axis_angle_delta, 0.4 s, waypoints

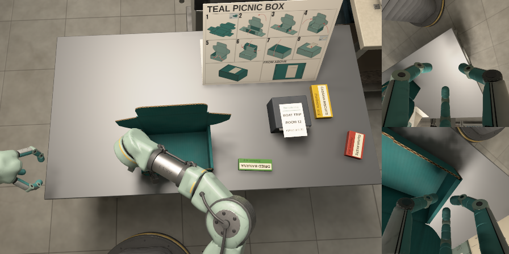R 579 -98 86, 9 10 -99, -1 99 10, 26, tips 0 -25 145, 15 11 144, -15 11 144. L 535 206 155, 0 -21 -98, 0 98 -21, 60, tips 0 38 147, 33 -19 147, -33 -19 147. Base. Camera 419 -253 1016, 25 -1 -97, -5 -100 0

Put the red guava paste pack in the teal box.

right position: -1.2 -6.6 4.9; rotation: -0.72 0.61 0.33 0.3; gripper: 5.1; thumb: 0.0 -0.9 0.1; index: 1.5 0.7 0.3; middle: -1.4 0.6 0.2
left position: 0.0 0.1 0.0; rotation: -0.70 0.66 -0.28 0.3; gripper: 6.1; index: 0.0 0.0 0.0; middle: 0.0 0.0 0.0
base: 0.0 0.0 0.0
